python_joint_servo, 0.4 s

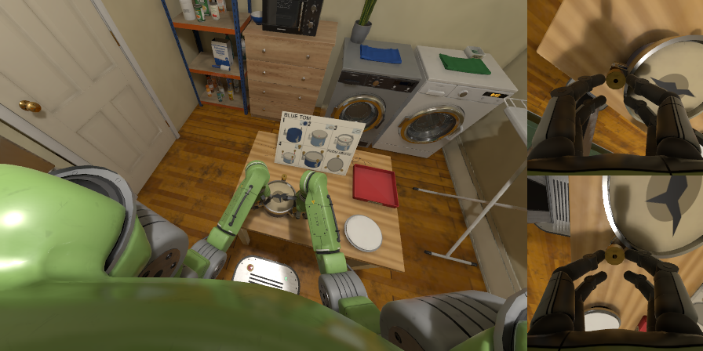R joints -22 -21 45 78 135 128 143, 404 -68 869, 0 1 -100, 97 23 0, 25, tips 18 -20 147, 18 21 147, -18 21 147, -18 -21 147. L joints -14 -16 26 98 51 -136 -161, 393 118 870, 1 -1 -100, 69 -73 1, 28, tips 18 22 146, 18 -22 146, -18 -21 146, -18 22 146. Torso joints 801. Base. Camera 97 18 1631, 49 13 -86, 26 -97 0
right.servo_j([-0.377, -0.369, 0.792, 1.361, 2.353, 2.231, 2.494])
right.gripper.move(0.025)
right.move_thumb(0.018, -0.020, 0.147)
right.move_index(0.018, 0.021, 0.147)
right.move_middle(-0.018, 0.021, 0.147)
right.move_ring(-0.018, -0.021, 0.147)
left.servo_j([-0.246, -0.279, 0.446, 1.706, 0.895, -2.371, -2.816])
left.gripper.move(0.028)
left.move_thumb(0.018, 0.022, 0.146)
left.move_index(0.018, -0.022, 0.146)
left.move_middle(-0.018, -0.021, 0.146)
left.move_ring(-0.018, 0.022, 0.146)
torso.move(0.801)
base.move(0.000, 0.000, 0.000)

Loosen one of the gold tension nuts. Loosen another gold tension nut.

right.servo_j([-0.375, -0.367, 0.809, 1.338, 2.353, 2.231, 2.354])
right.gripper.move(0.007)
right.move_thumb(0.018, -0.008, 0.143)
right.move_index(0.018, 0.005, 0.140)
right.move_middle(-0.018, 0.005, 0.141)
right.move_ring(-0.018, -0.005, 0.141)
left.servo_j([-0.252, -0.283, 0.465, 1.686, 0.888, -2.363, -2.680])
left.gripper.move(0.022)
left.move_thumb(0.018, 0.019, 0.146)
left.move_index(0.018, -0.017, 0.146)
left.move_middle(-0.018, -0.016, 0.145)
left.move_ring(-0.018, 0.017, 0.145)
